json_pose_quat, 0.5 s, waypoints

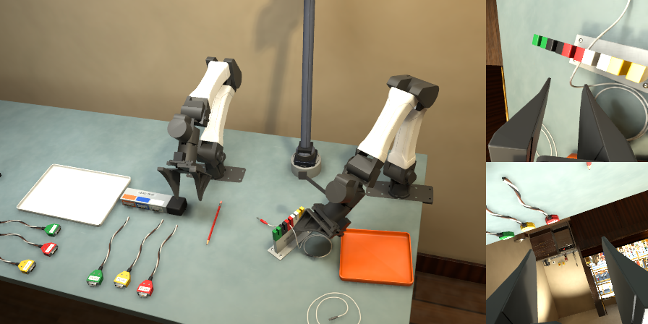R 283 -298 122, 82 2 -57, 7 99 14, 75. L 325 38 95, 42 -58 -70, -67 33 -67, 36. Camera 1196 229 1183, -69 -26 -68, -25 96 -11
{"right": {"position": [0.283, -0.298, 0.122], "rotation": [0.460, 0.062, 0.885, 0.046], "gripper": 0.075}, "left": {"position": [0.325, 0.038, 0.095], "rotation": [0.052, -0.433, 0.814, -0.383], "gripper": 0.036}}

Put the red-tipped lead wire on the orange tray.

{"left": {"position": [0.337, 0.025, 0.067], "rotation": [0.048, -0.458, 0.805, -0.374]}}
